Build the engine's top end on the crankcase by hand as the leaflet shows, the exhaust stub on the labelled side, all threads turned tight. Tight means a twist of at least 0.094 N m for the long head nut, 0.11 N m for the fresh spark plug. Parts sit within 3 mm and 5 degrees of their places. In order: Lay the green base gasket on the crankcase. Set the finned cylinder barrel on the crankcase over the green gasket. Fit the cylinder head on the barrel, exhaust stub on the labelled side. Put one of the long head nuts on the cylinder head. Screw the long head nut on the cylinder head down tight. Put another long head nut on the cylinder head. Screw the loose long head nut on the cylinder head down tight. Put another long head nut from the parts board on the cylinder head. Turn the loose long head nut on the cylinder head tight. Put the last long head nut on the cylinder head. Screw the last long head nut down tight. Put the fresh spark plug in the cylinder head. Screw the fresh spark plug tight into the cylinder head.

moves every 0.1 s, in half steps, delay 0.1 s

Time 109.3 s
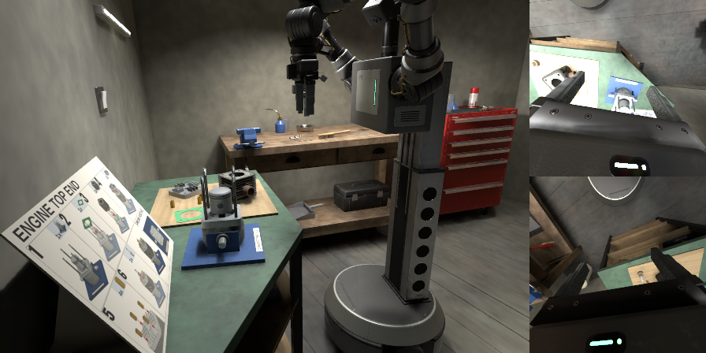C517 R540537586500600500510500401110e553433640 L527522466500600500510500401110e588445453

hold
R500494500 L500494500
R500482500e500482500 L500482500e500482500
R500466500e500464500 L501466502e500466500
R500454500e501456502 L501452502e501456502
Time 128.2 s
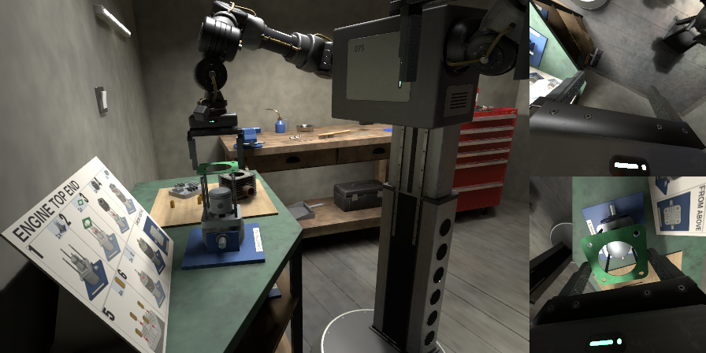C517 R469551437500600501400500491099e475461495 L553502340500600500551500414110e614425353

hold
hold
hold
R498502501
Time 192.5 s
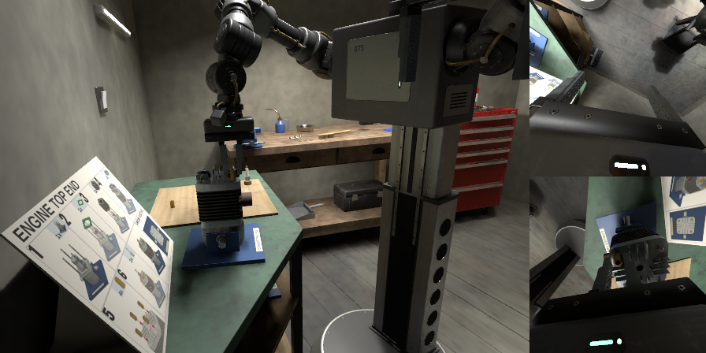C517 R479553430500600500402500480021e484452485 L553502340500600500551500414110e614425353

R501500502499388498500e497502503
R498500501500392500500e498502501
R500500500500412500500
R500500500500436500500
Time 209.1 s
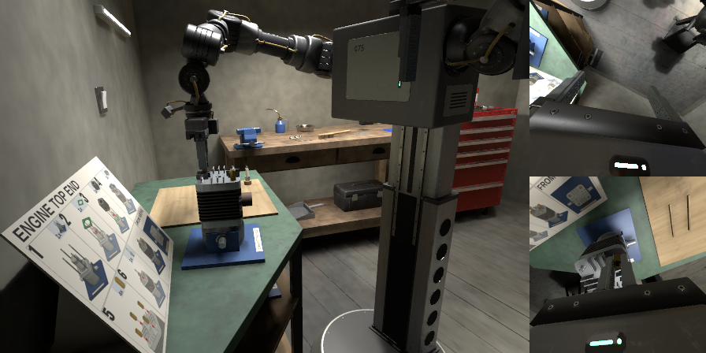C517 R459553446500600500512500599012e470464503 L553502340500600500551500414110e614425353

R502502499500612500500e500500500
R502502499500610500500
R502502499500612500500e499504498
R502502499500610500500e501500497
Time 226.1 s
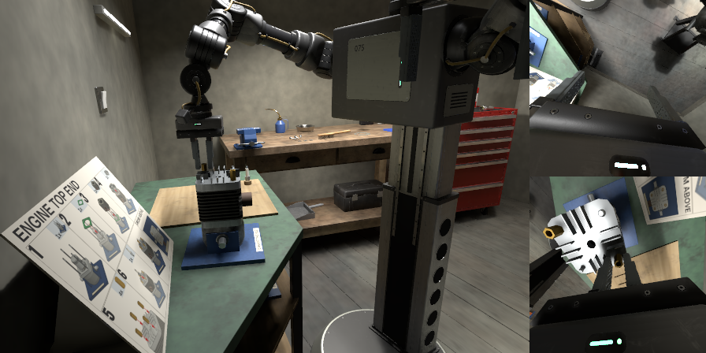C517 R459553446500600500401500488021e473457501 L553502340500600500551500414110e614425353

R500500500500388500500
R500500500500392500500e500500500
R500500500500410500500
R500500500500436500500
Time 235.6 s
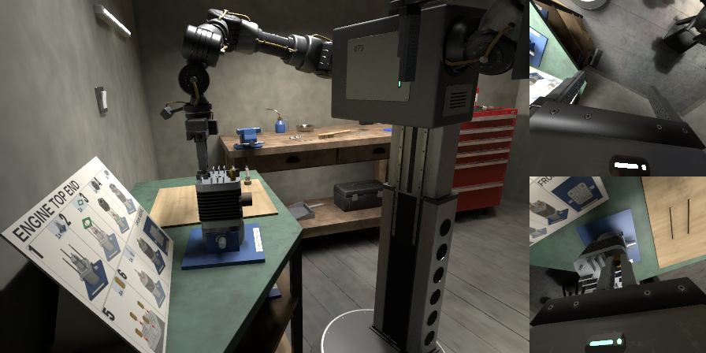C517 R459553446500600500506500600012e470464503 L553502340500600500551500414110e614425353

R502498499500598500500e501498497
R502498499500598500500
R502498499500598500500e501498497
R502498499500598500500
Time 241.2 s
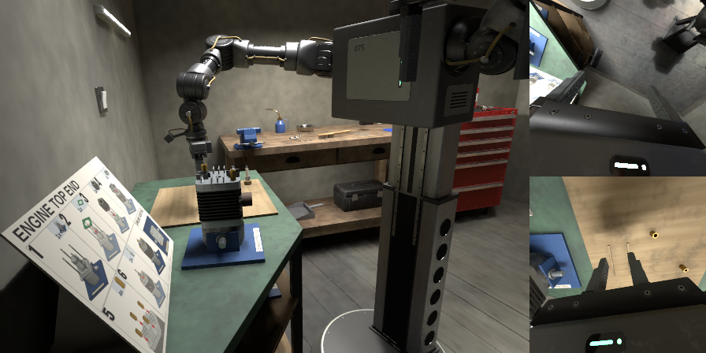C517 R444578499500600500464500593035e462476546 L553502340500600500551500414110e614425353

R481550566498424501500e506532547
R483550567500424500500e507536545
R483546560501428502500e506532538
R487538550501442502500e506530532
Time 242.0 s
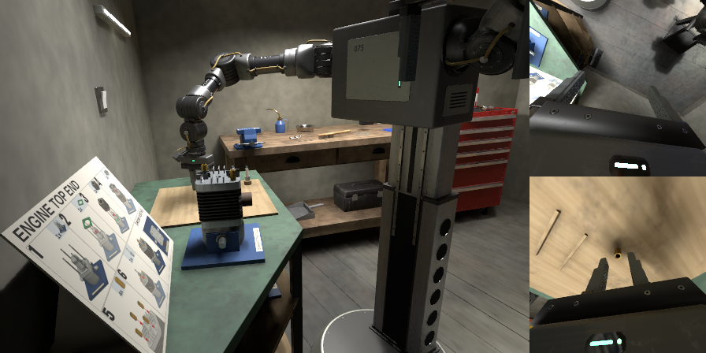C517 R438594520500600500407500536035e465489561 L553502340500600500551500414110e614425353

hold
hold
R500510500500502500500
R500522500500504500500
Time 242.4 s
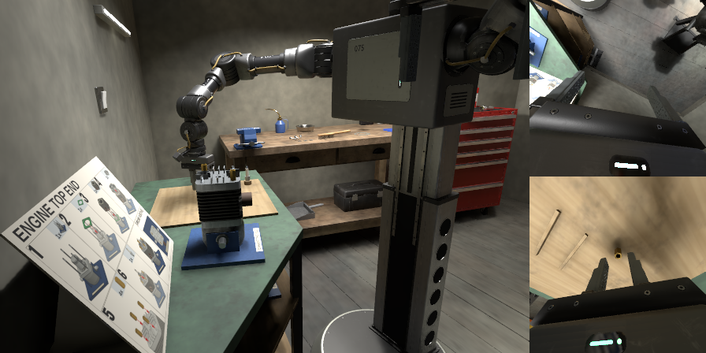C517 R438594519500600500407500537035e465489562 L553502340500600500551500414110e614425353

R500524500
R500520500
R500520500
R500518500
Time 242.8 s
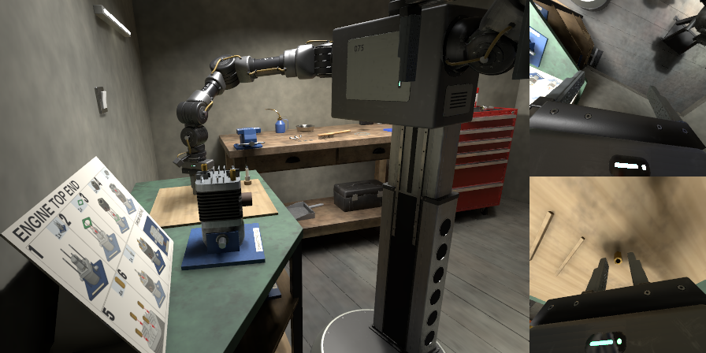C517 R438599520500600500408500538035e464492560 L553502340500600500551500414110e614425353

hold
hold
hold
R500500500500500500465
hold
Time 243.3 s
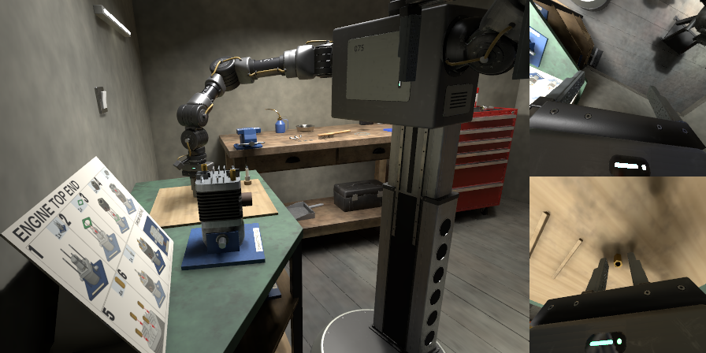C517 R438601519500600500408500538035e464493560 L553502340500600500551500414110e614425353

hold
hold
hold
hold
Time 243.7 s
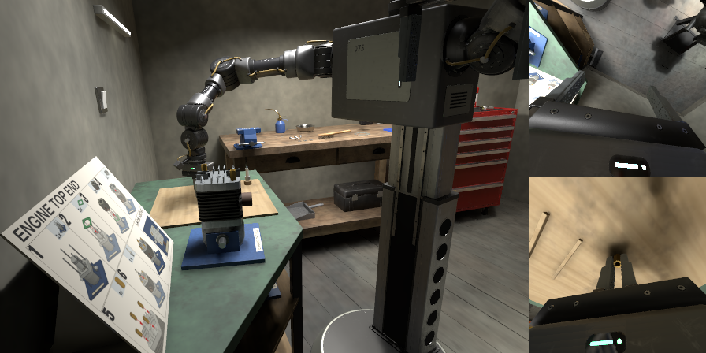C517 R438601519500600500408500538012e464493560 L553502340500600500551500414110e614425353

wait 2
R503476497500498500500
R507450491500494500500
R516434470500478500500
R528426446500462500500
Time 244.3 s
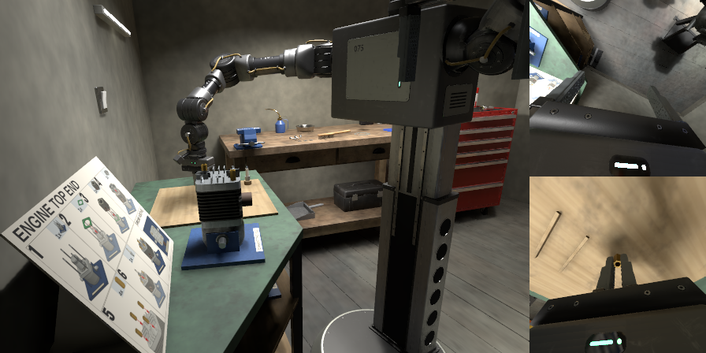C517 R439594518500600500406500534012e464490561 L553502340500600500551500414110e614425353

R537428430500452500500
R542434421501446497500
R544438420501444497500e492454441
R544438420499444498500e496448439
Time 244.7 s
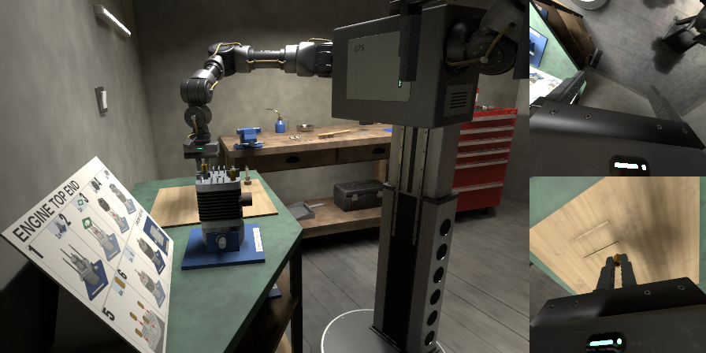C517 R447579503500600500400500498012e463481555 L553502340500600500551500414110e614425353

R544436420500442500500e498452441
R544436420500444500500e501456437
R544436420499444498500e504454434
R542438421499444498500e509452434
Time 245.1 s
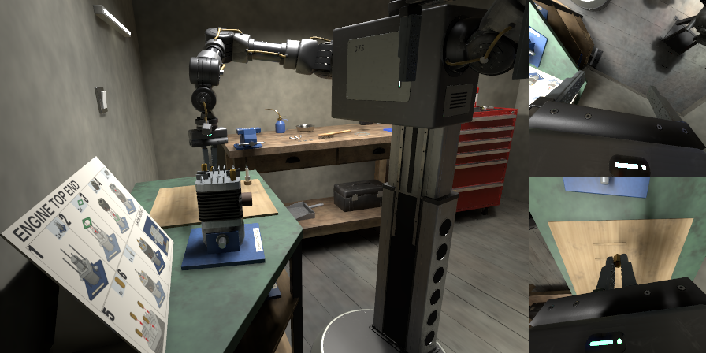C517 R456565485500600500410500457012e463470542 L553502340500600500551500414110e614425353

R543438419500444500500
R544438420500444500500
R542440421500444500500
R543444419500442500500
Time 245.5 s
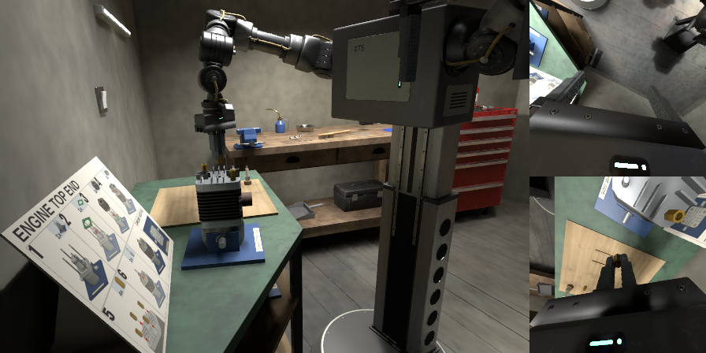C517 R466552468500600500436500423012e466460527 L553502340500600500551500414110e614425353

R548458415500440500500
R548478415499440498500
R533508437499456498500
R518528465500476500500
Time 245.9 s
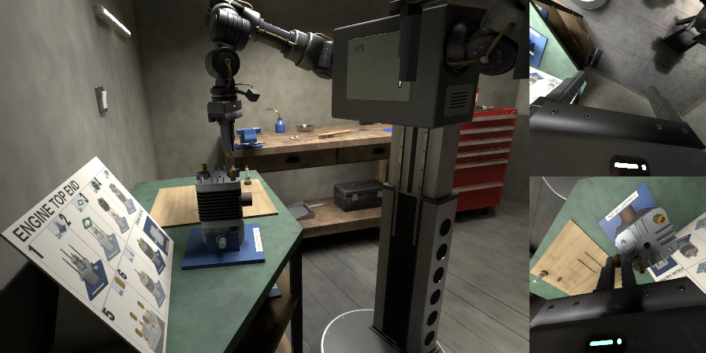C517 R476544450500600500475500403012e472453510 L553502340500600500551500414110e614425353

R505526490500490500500
hold
hold
R503498501
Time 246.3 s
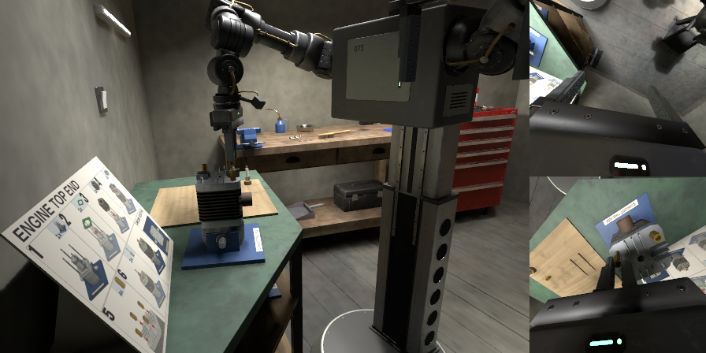C517 R477549448500600500482500402012e473455504 L552502340500600500551500414110e614425353

hold
R501504497
R498508501
R499510503
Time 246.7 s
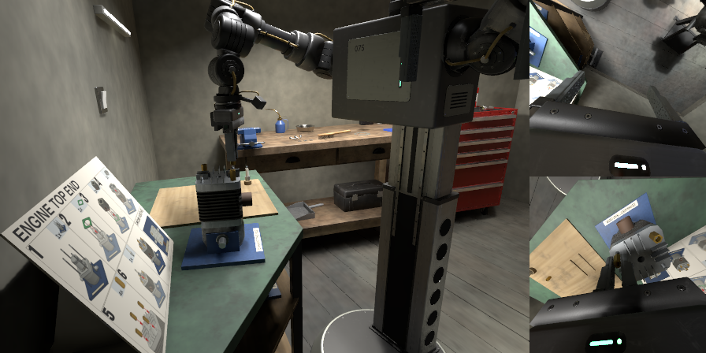C517 R478549447500600500482500402012e472456504 L553502340500600500551500414110e614425353

R499510503
R500510500
R500510500
R500510500
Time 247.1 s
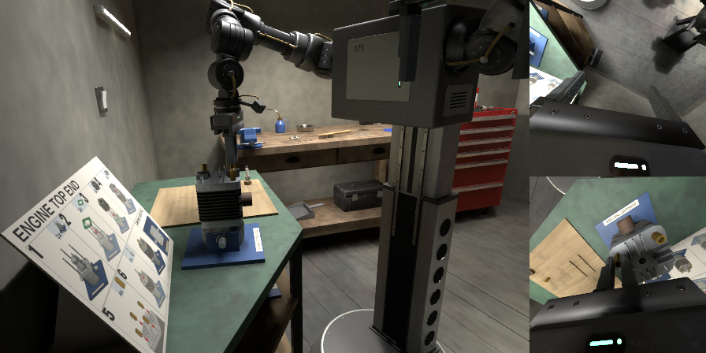C517 R477551448501600500482500402012e472457504 L553502340500600500551500414110e614425353

R500510500
hold
hold
hold
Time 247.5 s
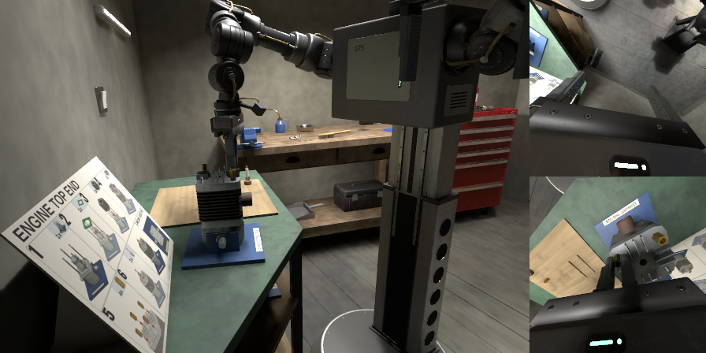C517 R477553448500600500482500402012e472458504 L553502340500600500551500414110e614425353

hold
R500502500500548500500
R500504500500594500500e494514502
R500504500500612500500
R500504500500610500500
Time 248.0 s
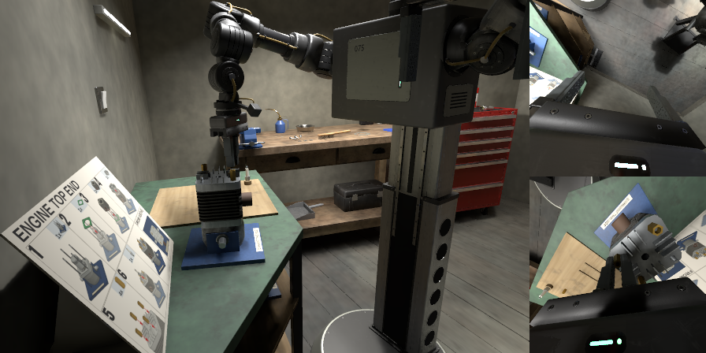C517 R477553448500600500450500414012e471459504 L553502340500600500551500414110e614425353

R500502500500612500500e497506503
R500502500500612500500e501500497
R500502500500612500500
R500502500500612500500e501500497
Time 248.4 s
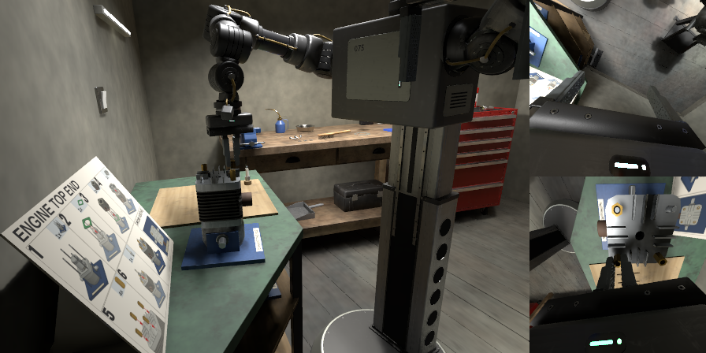C517 R477553448500600500402500479012e470461505 L553502340500600500551500414110e614425353

R500502500500610500500
R500502500500610500500e500500500
R500502500500612500500e503496497
R502502499500612500500
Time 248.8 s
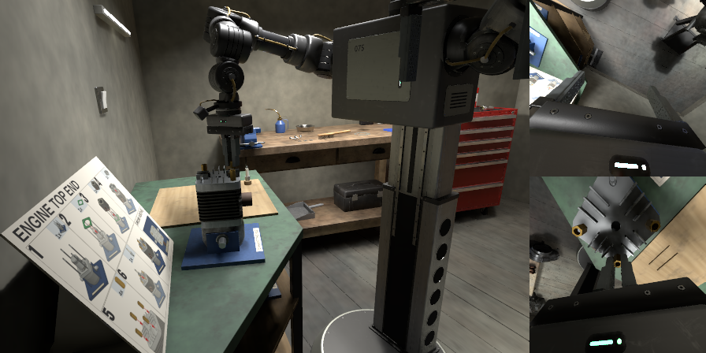C517 R477553448500600500419500558012e470462505 L553502340500600500551500414110e614425353

R502502499500612500500e499504498
R502502499500612500500e502496495
R502502499500610500500
R502502499500612500500e501500497
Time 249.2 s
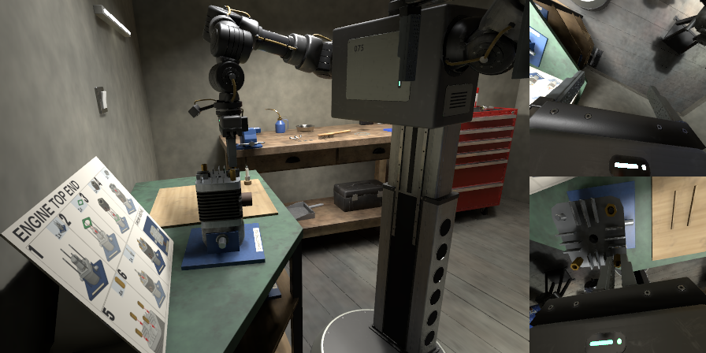C517 R477553448500600500489500599012e470461505 L553502340500600500551500414110e614425353

R502502499500612500500e502496499
R502502499500612500500e500502500
R502502499499612498500e500500500
R502502499499610498500
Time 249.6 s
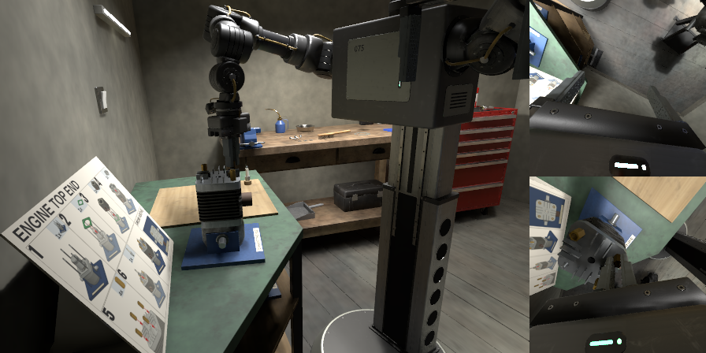C517 R477553448499600500567500574012e470462504 L553502340500600500551500414110e614425353

R502502499500610500500e499502498
R502502499500612500500e502496499
R502502499500612500500
R502502499500608500500e500500500
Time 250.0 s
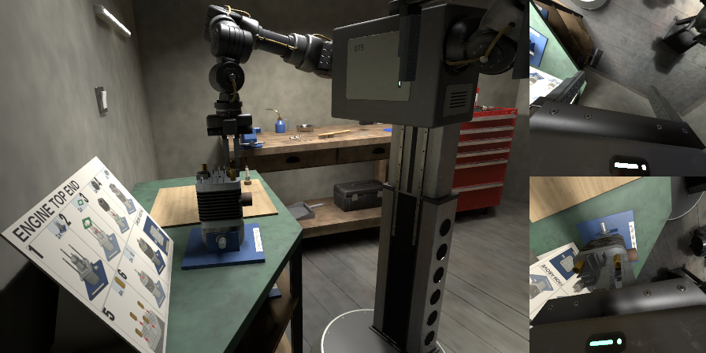C517 R477553448500600500600500500012e471461504 L553502340500600500551500414110e614425353

R502502499500590500500e502492499
R502502499500566500510
R500502500500536500509
hold
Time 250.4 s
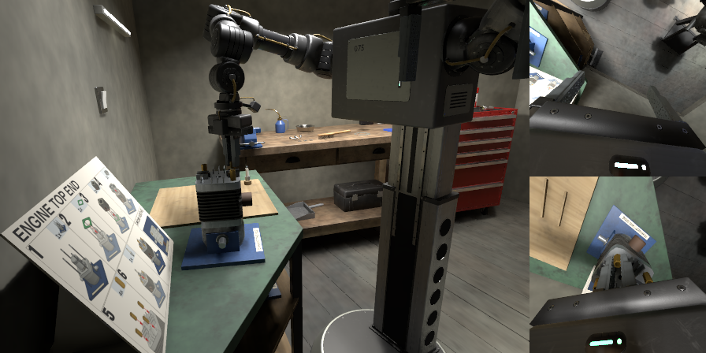C517 R477553448500600500579500438013e471461504 L553502340500600500551500414110e614425353

R500498500
R500498500500492500500
R500498500500454500500
R500500500500412500500e506482498
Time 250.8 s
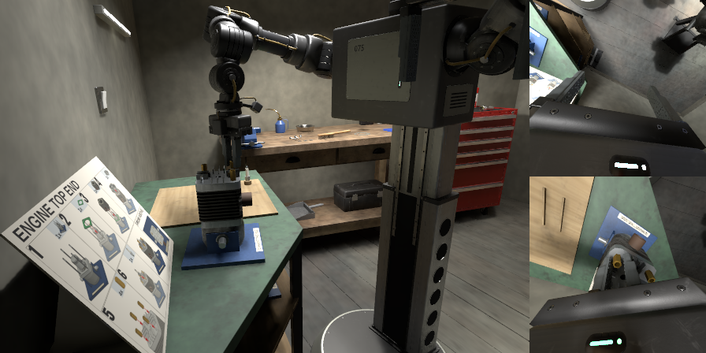C517 R477553448500600500577500436021e470462504 L553502340500600500551500414110e614425353

R500500500500390500500
R500500500500388500500
R500500500500388500500e509478496
R501500502500388500500
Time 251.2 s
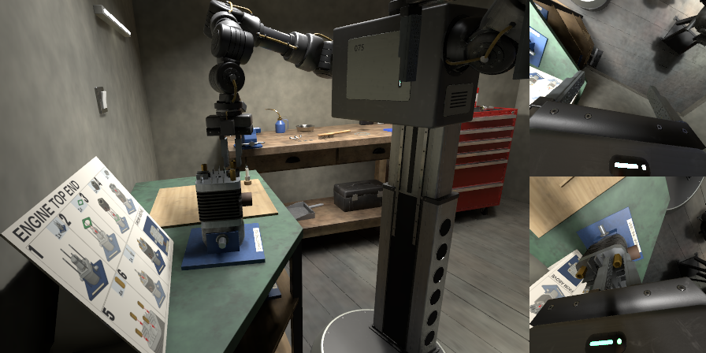C517 R477553448500600500600500504021e472458503 L553502340500600500551500414110e614425353

R501500502500390500500
R500498500500388500500e512476493
R500498500500388500500
R500498500500388500500
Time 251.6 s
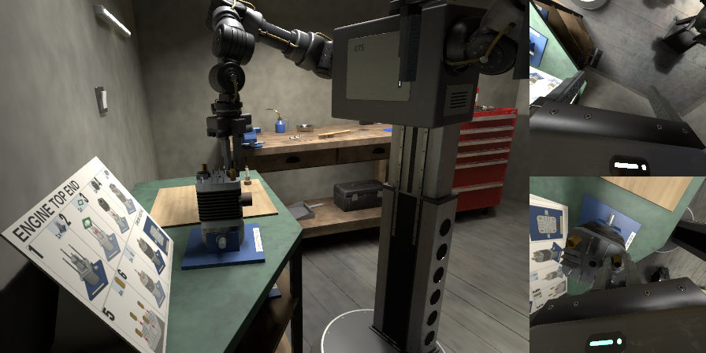C517 R477553448500600500564500577021e474454502 L553502340500600500551500414110e614425353

R500500500500388500500
R500500500500388500500e505492496
R500500500500390500500
R501500502500388500500e498504501
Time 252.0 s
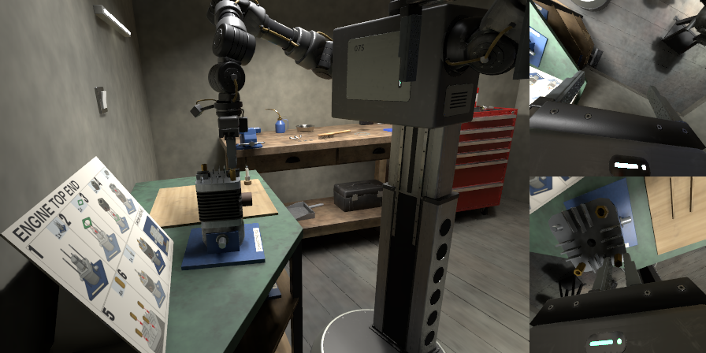C517 R477553448500600500485500599021e476450501 L553502340500600500551500414110e614425353

R500500500500388500500
R500500500500388500500e497504503
R500500500500390500500
R501500502500390500500e499500503
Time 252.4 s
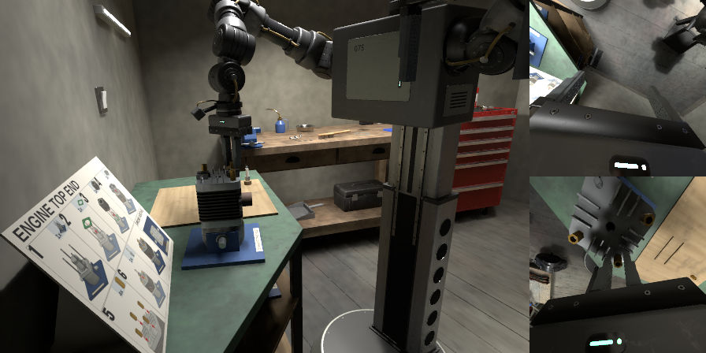C517 R477553448500600500416500555021e476450501 L553502340500600500551500414110e614425353

R501500502500388500500
R500500500500388500500e502498499
R500500500500390500500e498504501
R500500500500388500500
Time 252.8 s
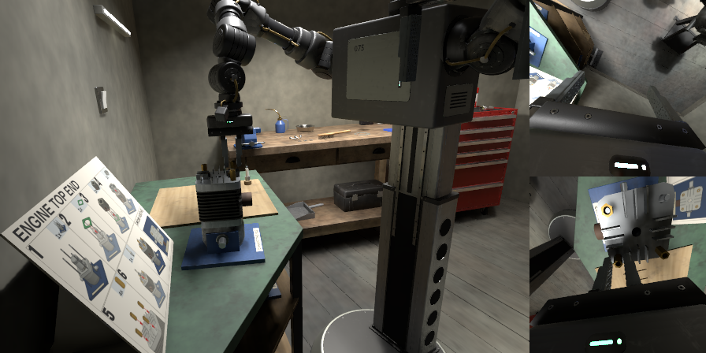C517 R477553448500600500403500475021e476450501 L553502340500600500551500414110e614425353

R500500500500388500500e498502501
R500498500500392500500
R500500500500412500500
R500500500500436500500
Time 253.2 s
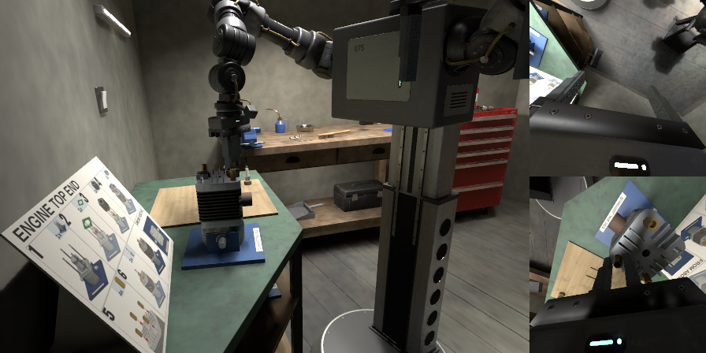C517 R477553448500600500452500412021e476450501 L553502340500600500551500414110e614425353

R501500502502466499500
R500498500500488500500
R500500500500498500500
R500500500500500500479
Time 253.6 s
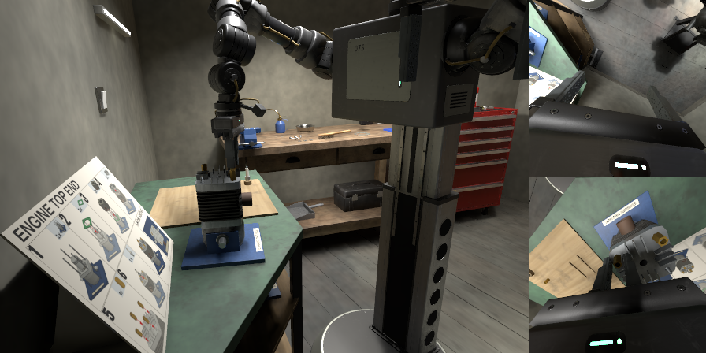C517 R477553448500600500481500402021e477448500 L553502340500600500551500414110e614425353

R501500502
hold
hold
hold
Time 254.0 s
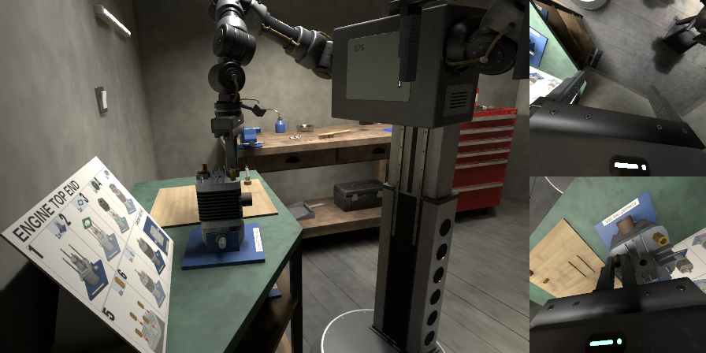C517 R477553448500600500481500402012e477448500 L553502340500600500551500414110e614425353

hold
R500500500500546500500
R500500500500594500500
R500500500500612500500
R500500500500612500500
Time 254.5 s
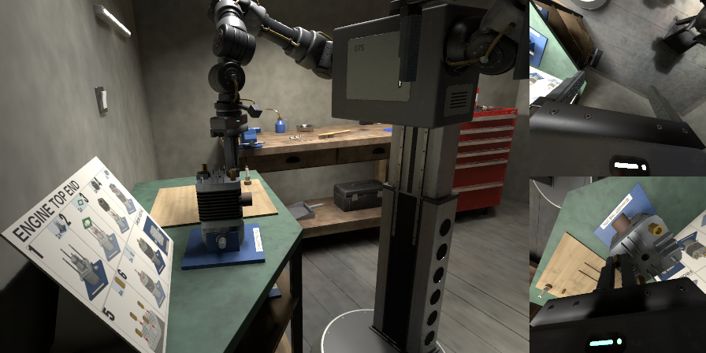C517 R477553448500600500450500414012e476450501 L553502340500600500551500414110e614425353

R500500500500610500500
R500500500500612500500
R500500500500610500500e490516508
R500498500500612500500
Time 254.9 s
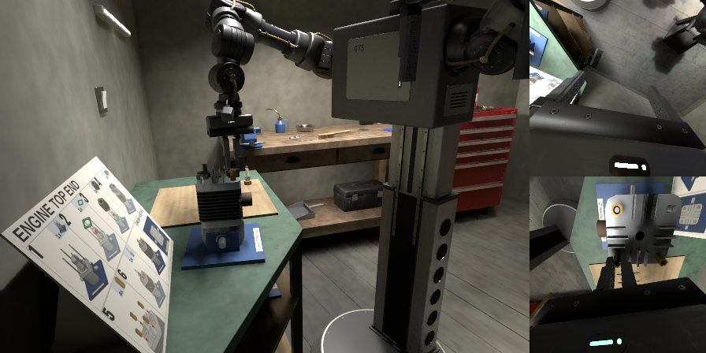C517 R477553448500600500402500479012e473456503 L553502340500600500551500414110e614425353

R500498500500612500500
R500498500500610500500
R502498499500612500500
R502498499500612500500e495514504
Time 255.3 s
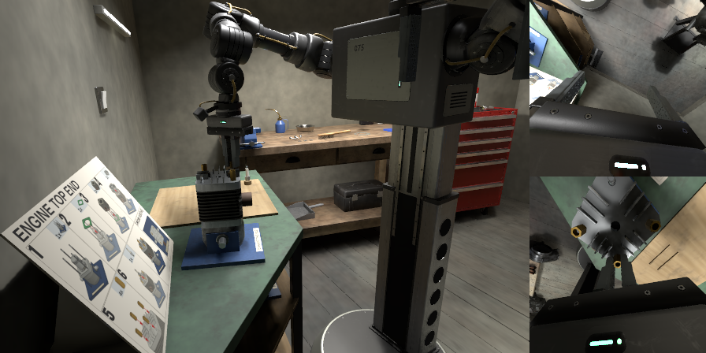C517 R477553448500600500419500559012e471460504 L553502340500600500551500414110e614425353

R502498499500610500500e502496499
R502498499500610500500
R502498499501612502500e498502501
R502498499500612500500e504490499
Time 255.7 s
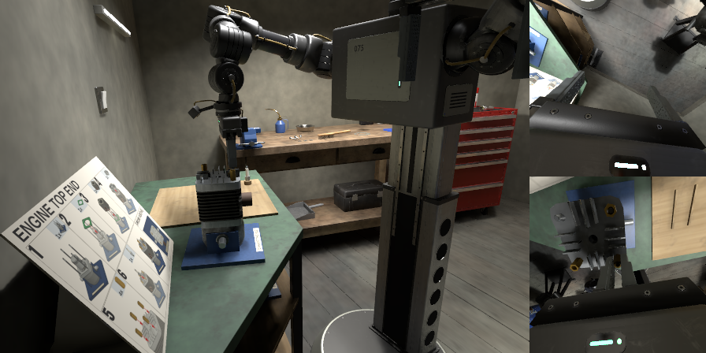C517 R477553448500600500490500599012e470462504 L553502340500600500551500414110e614425353

R502498499500612500500
R502498499501610502500e501500497
R502498499500612500500e502496499
R502498499500612500500
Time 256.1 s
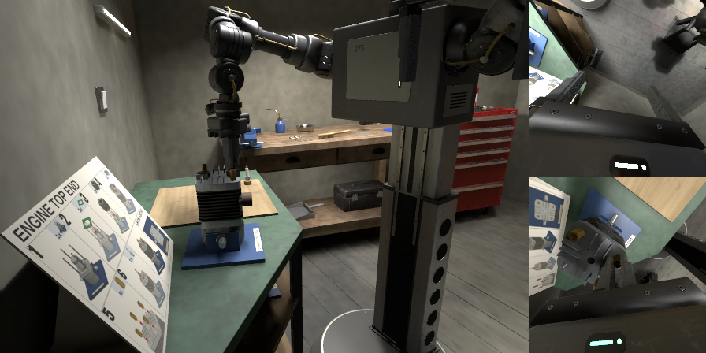C517 R477553448500600500567500574012e470462504 L553502340500600500551500414110e614425353

R502498499500610500500e502494499
R502498499500612500500
R502498499500612500500e498506501
R502498499500606500500e502496499
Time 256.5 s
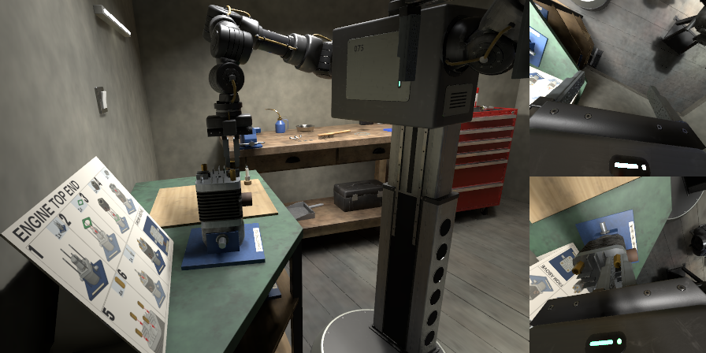C517 R477553448500600500600500500012e470462504 L553502340500600500551500414110e614425353

R502498499500590500500
R502498499500566500510e500500500
R500498500500536500509
R500498500500512500500
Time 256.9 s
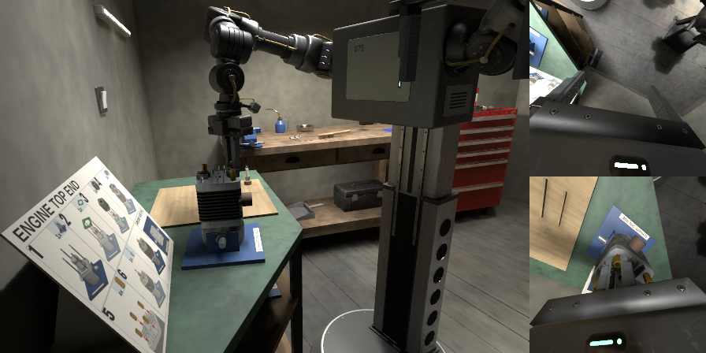C517 R477553448500600500579500438012e470462504 L553502340500600500551500414110e614425353

hold
R500500500500492500500
R500500500500452500500
R500500500500412500500
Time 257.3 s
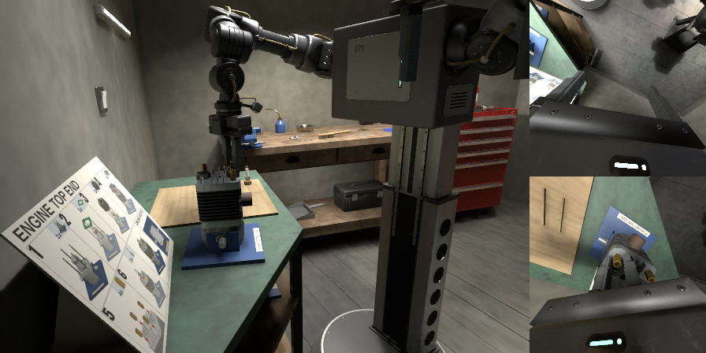C517 R477553448500600500577500436021e470462504 L553502340500600500551500414110e614425353

R501500502500392500500e509478494
R501500502500388500500
R500498500500390500500
R500498500500388500500e510478494
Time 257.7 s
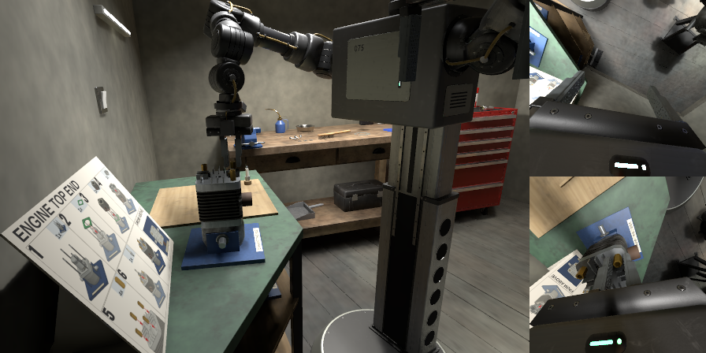C517 R477553448500600500600500504021e472458504 L553502340500600500551500414110e614425353

R500500500500388500500
R500500500500390500500
R501500502500388500500e512478493
R500498500500388500500
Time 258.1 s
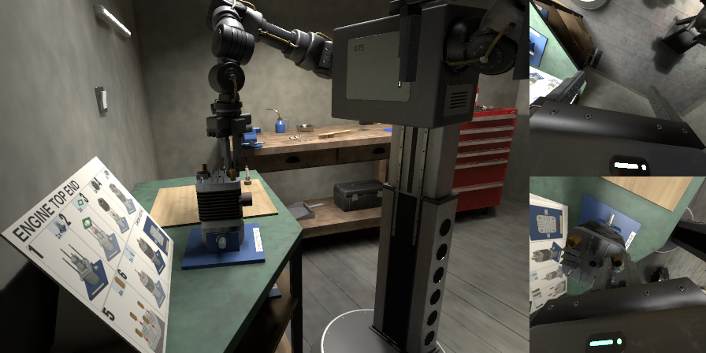C517 R477553448500600500564500577021e474454502 L553502340500600500551500414110e614425353

R500498500500390500500
R500500500500390500500e502494499
R501500502500390500500
R498500501500388500500e499502503
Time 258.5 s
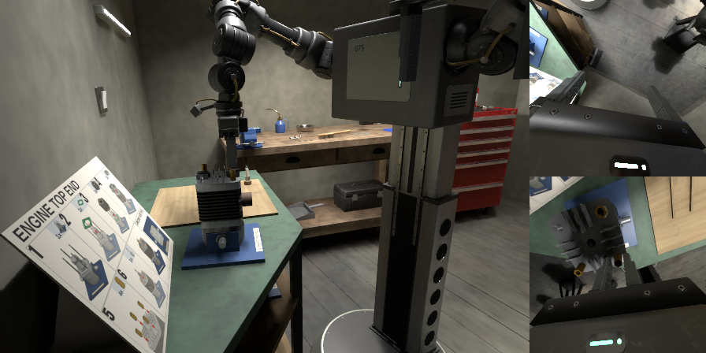C517 R477553448500600500486500599021e476450501 L553502340500600500551500414110e614425353

R500500500500388500500
R500500500500390500500e499500503
R500498500500388500500
R500500500499388498500e500498500
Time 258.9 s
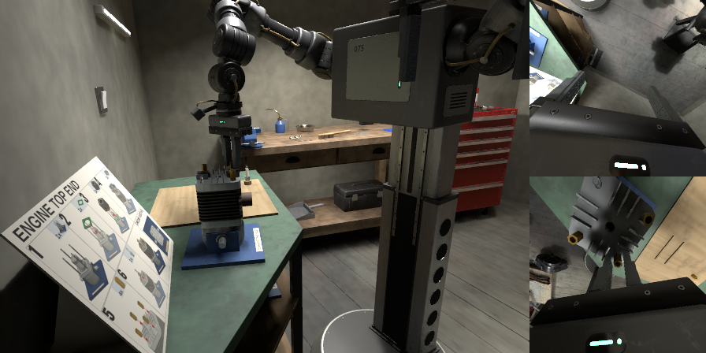C517 R477553448500600500417500556021e476450501 L553502340500600500551500414110e614425353

R503500501500388500500e497504503
R501500502500390500500
R500500500500390500500e497504503
R500500500500388500500
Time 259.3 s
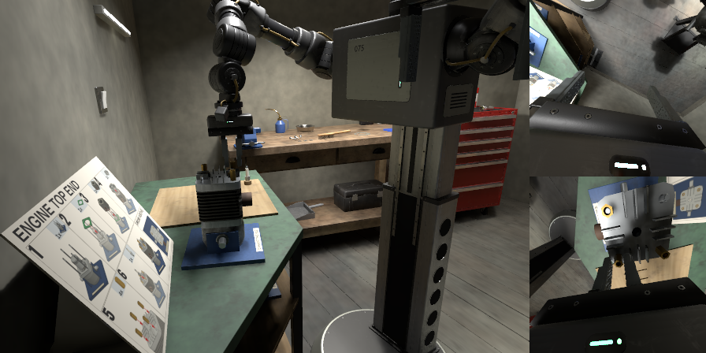C517 R477553448500600500403500476021e476450501 L553502340500600500551500414110e614425353

R500500500500390500500e496504501
R500500500500390500500
R500500500500412500500
R500500500500436500500
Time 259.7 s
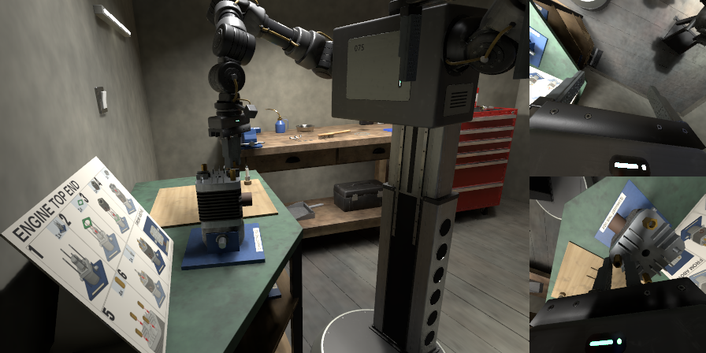C517 R477553448500600500452500412021e476450501 L553502340500600500551500414110e614425353

R500498500500464500500
hold
R501500502
R501500502500502500479
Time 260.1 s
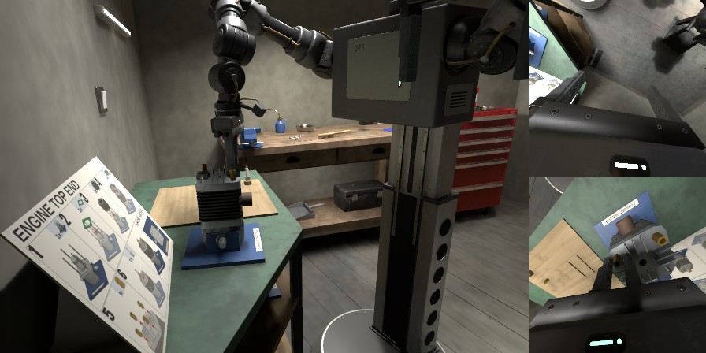C517 R477553448500600500481500402021e477449500 L553502340500600500551500414110e614425353

hold
hold
hold
hold
